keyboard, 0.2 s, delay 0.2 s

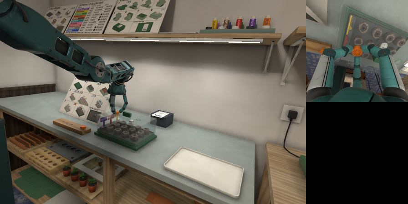R -181 287 921, 0 100 -1, 74 0 -67, 27, tips 0 -21 153, 19 11 152, -19 11 152. Base. Camera 421, 2 24 97, 100 -7 0

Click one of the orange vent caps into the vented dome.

> r3 x3
